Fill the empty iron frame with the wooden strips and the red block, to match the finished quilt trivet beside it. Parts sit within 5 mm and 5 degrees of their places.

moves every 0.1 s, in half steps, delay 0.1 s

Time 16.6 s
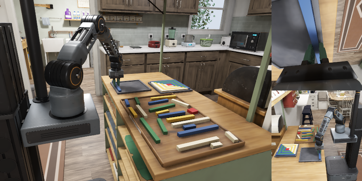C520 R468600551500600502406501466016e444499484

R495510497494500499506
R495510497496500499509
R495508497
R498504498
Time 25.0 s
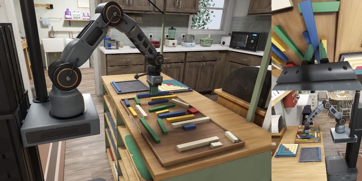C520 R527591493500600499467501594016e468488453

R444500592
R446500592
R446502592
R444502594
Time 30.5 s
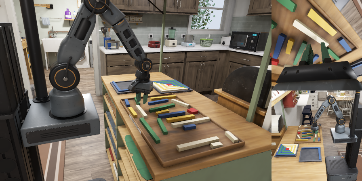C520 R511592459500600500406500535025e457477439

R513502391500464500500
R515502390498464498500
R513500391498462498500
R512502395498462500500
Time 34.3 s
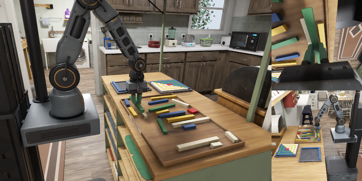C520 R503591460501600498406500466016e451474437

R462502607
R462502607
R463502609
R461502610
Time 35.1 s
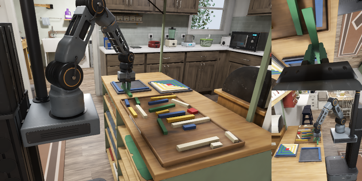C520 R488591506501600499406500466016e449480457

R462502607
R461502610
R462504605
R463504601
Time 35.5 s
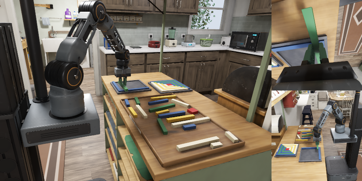C520 R480591529500600499406500466016e447487470

R466506594
R472512577502500500500
R479518556
R487520532
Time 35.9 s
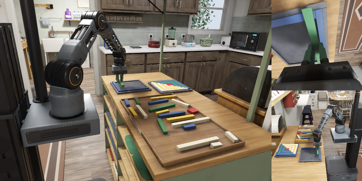C520 R474592549500600499406500466016e445496481

R494518511
R498512500
hold
hold
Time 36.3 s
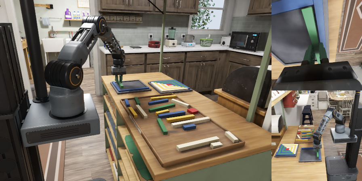C520 R472596554500600499406500466016e445500484

hold
R497514496
R497526496
R495526493
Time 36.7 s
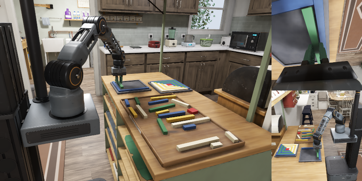C520 R472598554500600499406500466016e446500485

R494516489500500500510
R494508491500500500506
R498504498500500500509
R498504498500500500500
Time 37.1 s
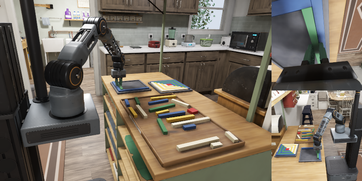C520 R472600553500600499406500466018e446501485

hold
hold
R499500496
R504486487
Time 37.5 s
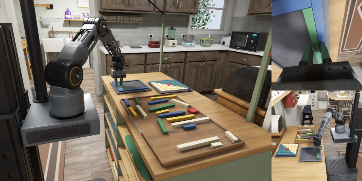C520 R472601553500600500406500466025e446501485

R515472477500502500500
R532466456500512500500
R547470438500524500500
R559478424500534500500
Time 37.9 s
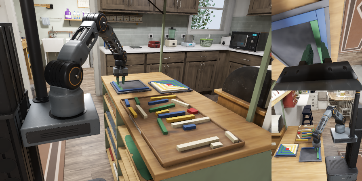C520 R477595546500600500404500472025e447497481

R562486417500536500500
R562494417500536498500
R562500417500536498500
R564502417498536500500
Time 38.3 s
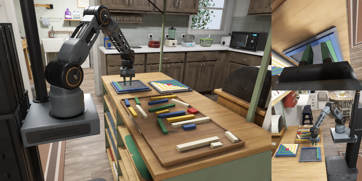C520 R491592529500600500400500498025e452490471

R563502415498536500500
R564500417500536498500
R564500417500536498500
R564500417500536500500
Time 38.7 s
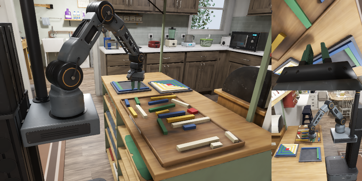C520 R505592511500600500403500525025e457486463

R562502417500536500500
R562500417498536500500
R564500417498536500500
R564502419500536498500
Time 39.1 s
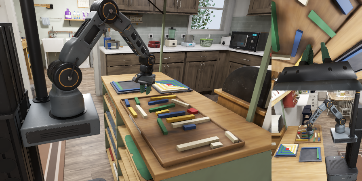C520 R519592493499600500414499550025e463485454

R562502419500536498500
R560502421500536500500
R555504426500536500500
R545510440498536498500
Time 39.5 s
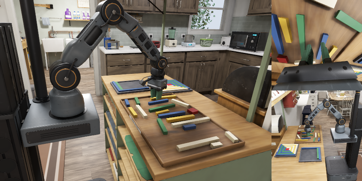C520 R533593476499600500430499572025e470487447

R533516454498536498500
R516518475500530500500
R504518489500522500500
R498512498500512498500
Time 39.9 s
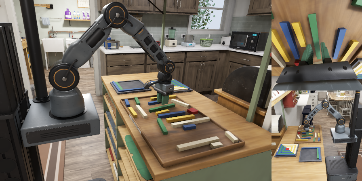C520 R539596467499600500450499586025e475489443

hold
R496500499500500500500
R498500498
hold
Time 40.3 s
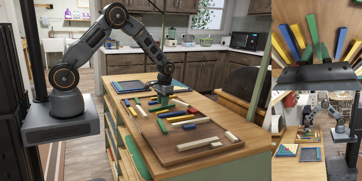C520 R539597467500600500453500588025e475490444

R498502498
R496518499
R498532500
R498528500
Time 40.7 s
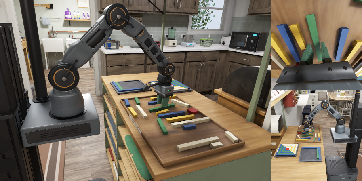C520 R539599467499600500453500588025e476491444

R498512498
R496504499
hold
hold
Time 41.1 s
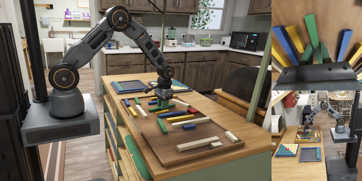C520 R539602467499600500453500588025e478493444

R498500498500500500474
hold
hold
hold
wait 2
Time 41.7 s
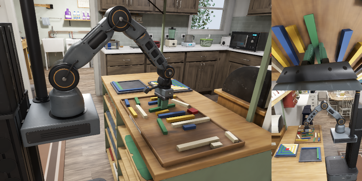C520 R539602467499600500453500588017e478493445

R496498499
R496482501
R493464507
R482458527
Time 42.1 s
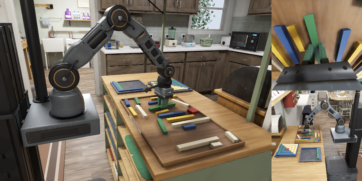C520 R539599468499600500453500588016e477492444

R469462549500504500500
R459474573
R449484589500504500500
R446492596500506500500
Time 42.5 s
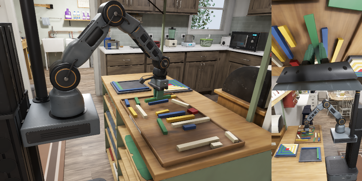C520 R533592480500600500454500589016e471488447

R446498596
R446500594502504500500
R446500596502506500500
R447500598
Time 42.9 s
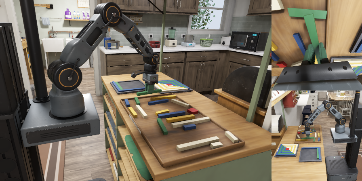C520 R522591501500600500458500591016e466488456

R446502596500504500500
R446502596500506500500
R448502593
R450502591502504500500
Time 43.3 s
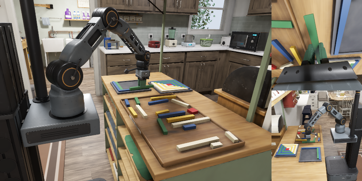C520 R511591522500600499461501592016e462492466

R451506585502506500500
R458512569
R469516549500504500500
R482518527500504500500
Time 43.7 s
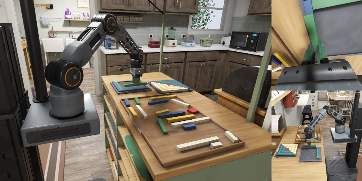C520 R502593539500600500464500593016e459498476

R493518509502504500500
hold
hold
hold
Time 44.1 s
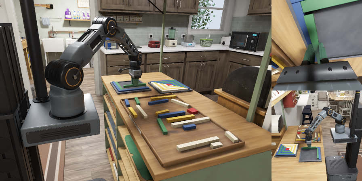C520 R501596542500600500466500594016e459501479

hold
R496514499
R495526497
R495526493
R494518489500500500510
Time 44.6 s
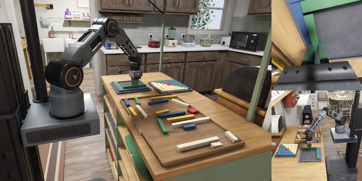C520 R501598542500600500466500594016e459502479

R494510491500500500506
R495504497500500500509
hold
R500498498
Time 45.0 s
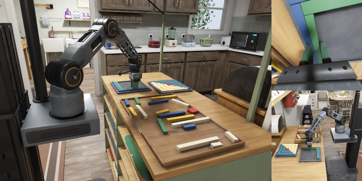C520 R500601541500600500466500594027e460502479

R504486487
R512474472
R524468446
R536470423
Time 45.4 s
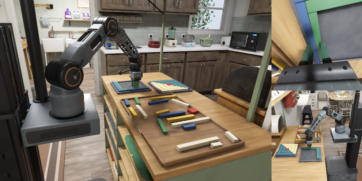C520 R502598538500600500466500594025e460500477

R546476408
R549486401
R549494401
R551500401
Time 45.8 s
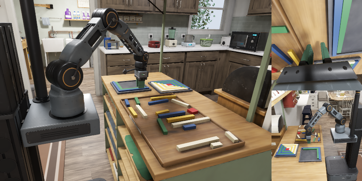C520 R512593520500600500466499594025e462492467

R551500399
R551500399
R551500399
R551502399
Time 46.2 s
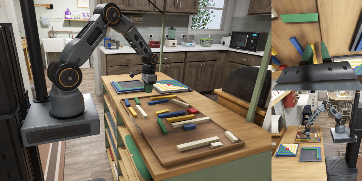C520 R523592499499600501466499594025e466488456

R551502399
R551500399
R549500401
R551500401
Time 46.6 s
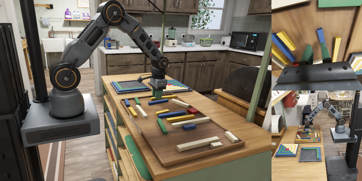C520 R534592477499600500466499594025e471488447

R550502405
R544506410
R537512425
R526516445
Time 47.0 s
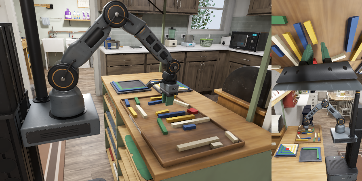C520 R545593456499600500466499594025e476489438

R513518470
R504518487
hold
hold
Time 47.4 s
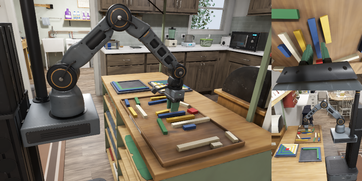C520 R549596449499600500466500594025e480492435

hold
hold
R496502499
R496512499
R498528500
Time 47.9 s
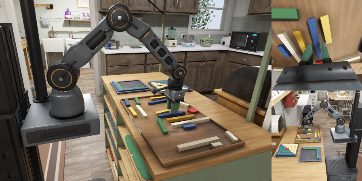C520 R549597449500600500466500594025e480492435

R498532500
R498520498
R496506499
hold
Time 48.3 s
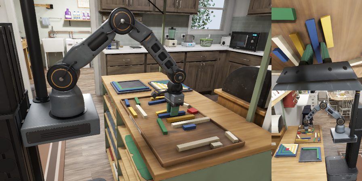C520 R549602449499600500466500594025e482495436

R498500498500500500474
R498500498
hold
hold
hold
